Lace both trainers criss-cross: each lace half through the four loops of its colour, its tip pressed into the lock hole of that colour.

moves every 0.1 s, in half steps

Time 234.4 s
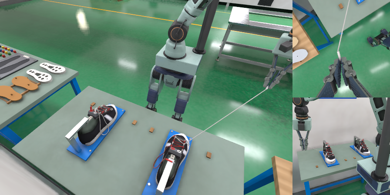C545 R629590363501600492423506564004e587500443

R566452535515450507500
R522482511510446510500
R476512487506446513500
R439536464501450512500
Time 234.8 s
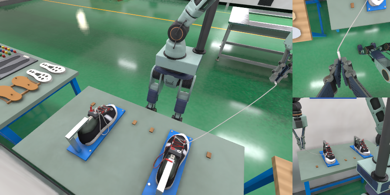C545 R631588363494600497404495528004e590502439

R415552452497454514500
R403560448496454515500
R398564444494454516500e492502481
R399562441493454515500e494504480
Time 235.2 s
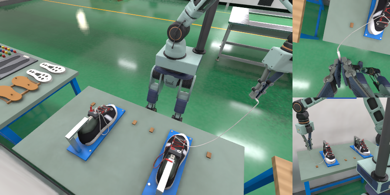C545 R610601352485598491401485494004e587503434

R400562443493454515500
R400562443494454516500
R400560443494452516500
R401560445493454515500
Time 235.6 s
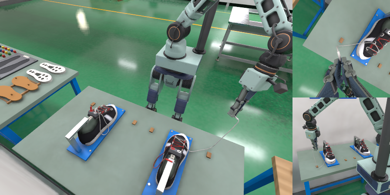C545 R588615339479596481412473461004e585504427

R398562444493454515500
R401560445495454513500
R404560445495454513500
R405558447493456515500
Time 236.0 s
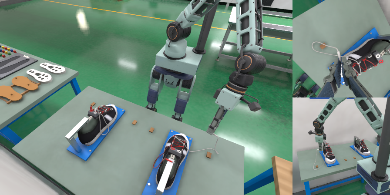C545 R566628327477593470434463435004e579507417

R406556453495458513500
R417544472495466511500
R428534491496476508500
R436524506496482505500
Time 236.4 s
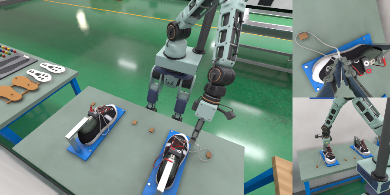C545 R548638322479590462454456423004e571511408

R443520513498486504500
R456514511499490503500
R474508508499494503500
R489504505
